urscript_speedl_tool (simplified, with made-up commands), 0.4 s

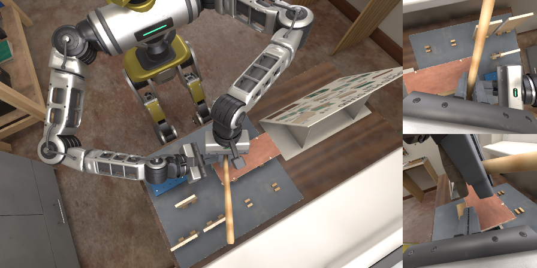R 19 661 163, 86 42 28, 31 0 -95, 1. L 34 601 132, 0 95 -32, -100 -1 -2, 12. Base. Camera 806, -6 94 34, 100 6 0

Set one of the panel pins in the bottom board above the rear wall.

right: speedl(in_tool([-0.016, 0.001, 0.008, 0.01, 0.13, -0.02]), a=5)
right: rq_move(255)
left: speedl(in_tool([0.000, 0.000, 0.000, 0.00, 0.00, 0.00]), a=5)
left: rq_move(255)
set_base([0.000, 0.000, 0.000])
